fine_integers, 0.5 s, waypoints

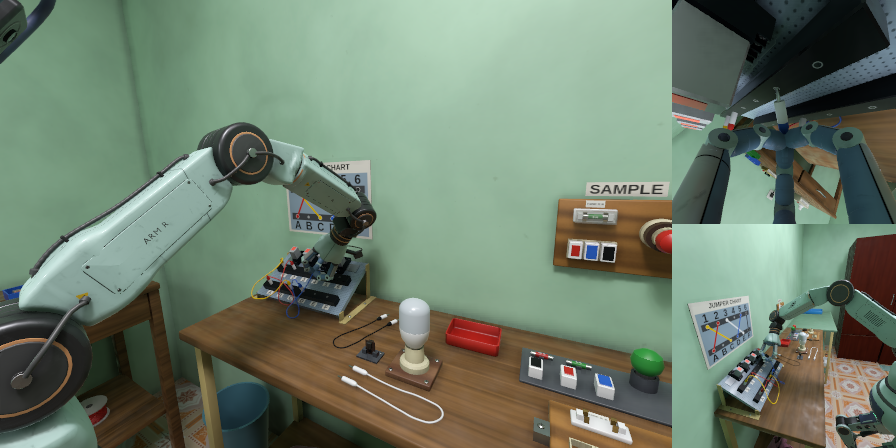R 572 47 112, 1 65 -76, -93 -26 -24, 0, tips 0 -5 134, 7 4 134, -5 4 134. Base. Camera -100 -491 418, 82 55 -19, 55 -84 -5
57247,4690,11167,-20573,14268,5116,0,0,-495,13355,746,398,13436,-533,403,13418,0,0,0

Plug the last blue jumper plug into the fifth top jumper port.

59025,3676,12766,-20134,13991,3747,1158,0,1114,11947,-1457,-842,11281,1469,-841,11264,0,-1,0
